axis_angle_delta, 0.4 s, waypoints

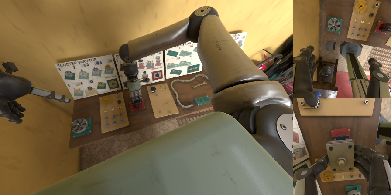R 514 -110 174, -1 -1 -100, -99 11 1, 52, tips 0 -37 145, 23 33 147, 0 33 147, -23 33 147. L 415 250 421, 0 0 -100, 0 -100 0, 126, tips 0 76 145, 23 -74 147, 0 -74 147, -23 -74 147. Base. Head -23 57. Camera 120 -26 737, 50 -21 -84, -39 -92 0

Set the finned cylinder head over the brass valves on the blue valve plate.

right position: 0.0 0.0 -1.0; gripper: 3.8; thumb: 0.0 2.2 -0.5; index: 0.0 -1.1 -0.2; middle: 0.0 -1.1 -0.2; ring: 0.0 -1.1 -0.2
left position: 0.0 0.0 0.0; rotation: -0.44 0.90 0.04 0.1
base: 0.0 0.0 0.0
